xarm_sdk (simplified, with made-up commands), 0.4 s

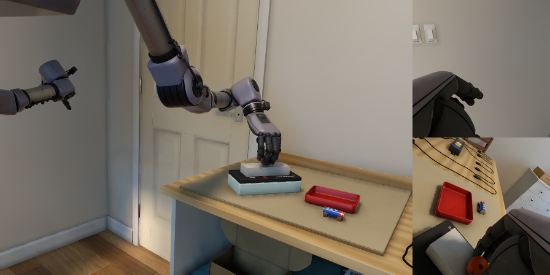R 481 -450 906, 0 0 -100, -60 -80 0, 23, tips 15 27 125, 22 64 126, 5 66 126, -12 65 122, -32 65 110. L 518 407 1005, 61 14 -78, -8 -97 -24, 96, tips 15 12 123, 26 -105 124, 5 -106 125, -16 -106 122, -40 -102 103. Base. Camera -479 -624 1151, 91 36 -20, 37 -93 5
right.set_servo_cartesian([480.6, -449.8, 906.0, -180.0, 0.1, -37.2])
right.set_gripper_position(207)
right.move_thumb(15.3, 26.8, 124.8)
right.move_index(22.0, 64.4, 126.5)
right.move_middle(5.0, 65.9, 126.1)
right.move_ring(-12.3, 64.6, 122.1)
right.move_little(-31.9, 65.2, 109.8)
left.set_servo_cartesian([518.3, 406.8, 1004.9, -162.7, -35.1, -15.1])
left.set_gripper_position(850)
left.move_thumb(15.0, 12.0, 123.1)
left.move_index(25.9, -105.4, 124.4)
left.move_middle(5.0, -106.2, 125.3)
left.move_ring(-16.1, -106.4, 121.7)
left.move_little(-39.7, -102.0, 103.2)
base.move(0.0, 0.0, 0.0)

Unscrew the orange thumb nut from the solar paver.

right.set_servo_cartesian([479.5, -448.6, 904.7, -179.9, 0.1, 17.9])
right.set_gripper_position(57)
right.move_thumb(16.7, 45.8, 118.9)
right.move_index(21.0, 53.5, 122.8)
right.move_middle(5.0, 61.3, 123.6)
right.move_ring(-11.4, 58.5, 122.1)
right.move_little(-30.9, 59.8, 109.2)
left.set_servo_cartesian([517.3, 407.1, 1004.7, -162.7, -35.1, -15.1])
base.move(0.0, 0.1, 0.0)
